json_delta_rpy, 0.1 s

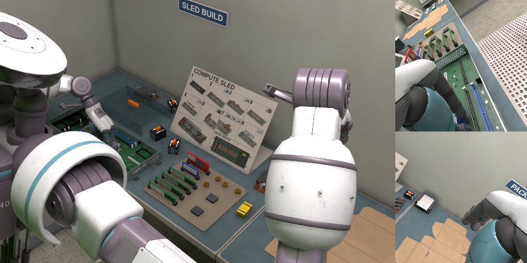R 429 -545 531, 0 0 -100, 100 0 0, 119, tips 21 -14 152, 30 130 154, 6 130 155. L 491 348 28, 0 -3 -100, -9 100 -3, 2, tips 22 -42 153, 24 -73 155, 9 -56 79. Base. Camera -291 -811 1133, 61 52 -60, 66 -75 2

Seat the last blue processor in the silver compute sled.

{"left": {"position": {"x": 0.0, "y": 0.0, "z": -0.7}, "grip": 0.00}}
